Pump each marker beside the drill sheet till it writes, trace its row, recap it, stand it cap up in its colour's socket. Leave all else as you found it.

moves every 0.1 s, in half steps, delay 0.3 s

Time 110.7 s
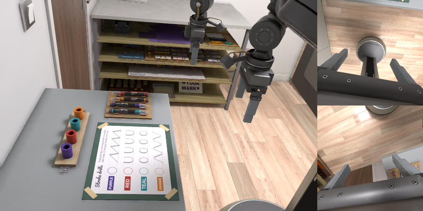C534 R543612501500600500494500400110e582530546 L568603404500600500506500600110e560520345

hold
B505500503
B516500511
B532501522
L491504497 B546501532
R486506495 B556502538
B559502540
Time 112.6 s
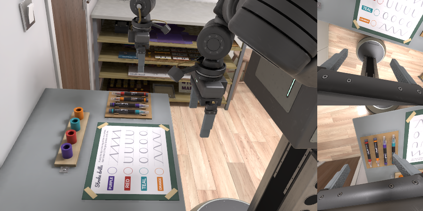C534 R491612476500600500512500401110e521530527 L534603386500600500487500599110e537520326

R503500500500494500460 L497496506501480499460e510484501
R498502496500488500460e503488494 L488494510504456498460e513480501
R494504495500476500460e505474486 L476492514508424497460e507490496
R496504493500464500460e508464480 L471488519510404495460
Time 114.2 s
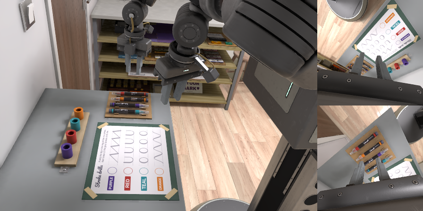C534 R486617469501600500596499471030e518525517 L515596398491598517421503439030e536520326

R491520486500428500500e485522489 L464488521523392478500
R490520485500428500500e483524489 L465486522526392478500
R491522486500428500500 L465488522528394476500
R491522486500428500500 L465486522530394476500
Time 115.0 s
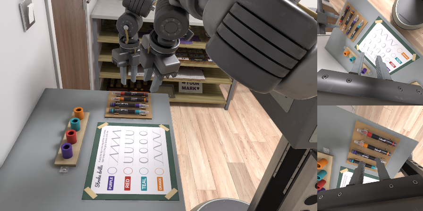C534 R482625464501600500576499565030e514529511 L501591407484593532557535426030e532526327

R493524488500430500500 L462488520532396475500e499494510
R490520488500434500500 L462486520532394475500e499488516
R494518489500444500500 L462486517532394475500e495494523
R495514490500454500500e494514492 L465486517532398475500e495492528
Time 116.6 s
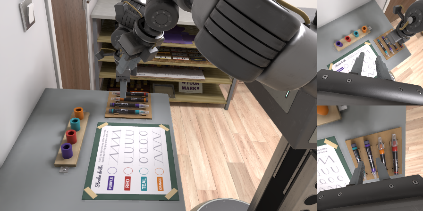C534 R478636459500600500494500600030e509538505 L484586415462586533566501575030e530527335

R499544499
R500530500
R500518500
R500508500
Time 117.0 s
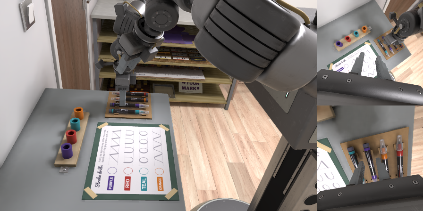C534 R478644458500600500494500600030e507544504 L484586415462586533566501575030e530527335

hold
hold
R500500500500500500470
hold
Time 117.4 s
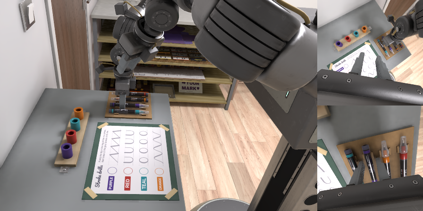C534 R478648458500600500494500600030e506547503 L484586415462586533567501575030e530527335

hold
hold
hold
hold
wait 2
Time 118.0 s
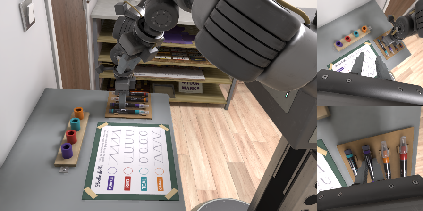C534 R478648458500600500494500600014e506547503 L484586415462586533567501575030e530527335

R501490499
R501480499
R503462494496504496500
R505452489490510490500
R508444474481522479500
R513444460471530470500
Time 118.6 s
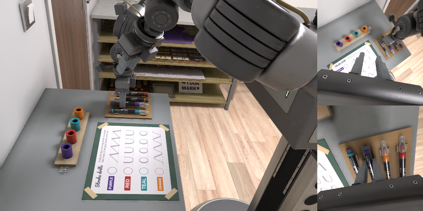C534 R478647458500600500494500600014e506546504 L484586415462586533567501575030e530527335

R517446447462538462500
R518448443458542458500
R515448440457544455500
R515450440457544455500
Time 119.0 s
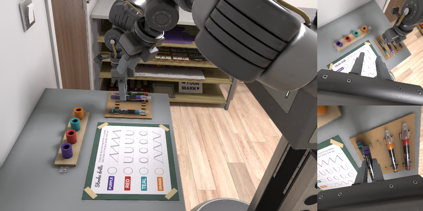C534 R480635452514598484511515598014e508543507 L484586415462586533567501575030e530527335

R512456440458544458500
R511466442458546458500e512578560
R511474442456546456500
R508480442455546455500
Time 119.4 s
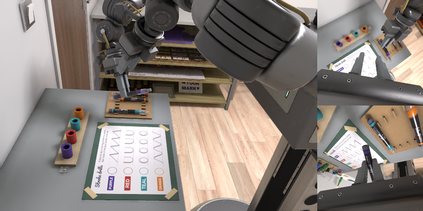C534 R483625440531581450546532582014e509551515 L484586415462586533567501575030e530527335

R507484443456544456500
R504484443456546456500
R502482445456546456500
R501482446456546456500 L501500499
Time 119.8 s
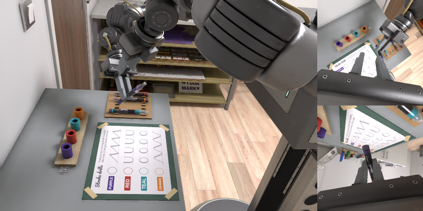C534 R484620429531552421578534553014e512569526 L484586415462586533567501575030e530527335

R501484452458544458500
R500486456462540462500
R500488467471530473500 L499502499
R501492476481520482500 L499502499501500499500
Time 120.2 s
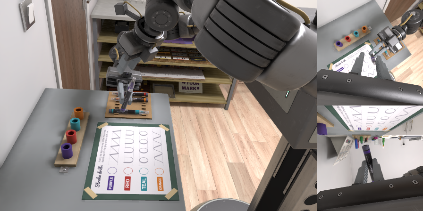C534 R485616418515520403597517518014e519592533 L484586415462586533567501575030e530527335

R500496489490510490500
hold
hold
hold
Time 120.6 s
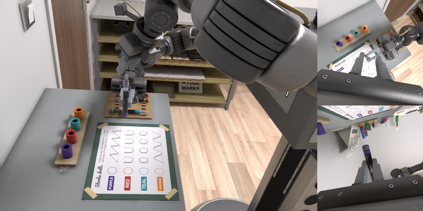C534 R484614413498501400600501498014e526608533 L484586415463587533566500575030e530528335

R501500499
hold
hold
R503500497
hold
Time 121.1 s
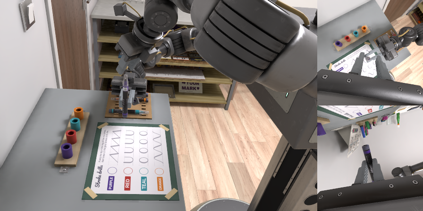C534 R484614412497500400600500497014e527610533 L484586415463587534567500575030e530528334

R501500499
hold
hold
L500512500
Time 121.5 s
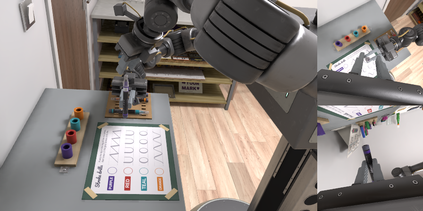C534 R485614412497500400600500497014e527610532 L484586415463587534567500575030e530528334

L501524499
L501540499
L500544497
L501538499
L501528499
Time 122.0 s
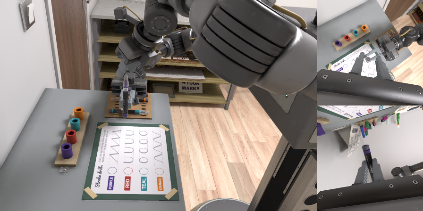C534 R485614412497500400600500497014e527610532 L484589415463587533567500575030e529529334

L500514500
hold
hold
L500500500500500500470
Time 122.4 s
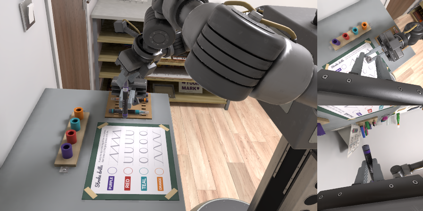C534 R485614412497500400600500497014e527610532 L484596415463587534567500575030e527534333

hold
hold
L503500500
hold
hold
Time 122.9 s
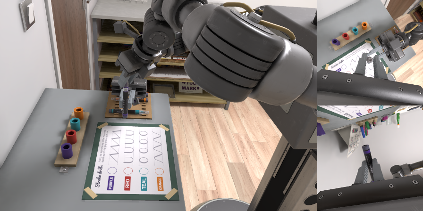C534 R485614412497500400600500497014e527610532 L483596415463587533566500575015e527534333

hold
L500490500
L500482500
L501472501
L501466501
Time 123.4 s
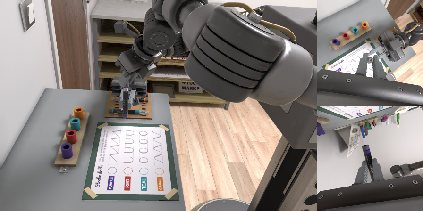C534 R485614412497500400600500497014e527610532 L484596415462586533566500575015e527534333

L501458501
L500452500501500501500
L501444499
R501524501506500500500 L503444497
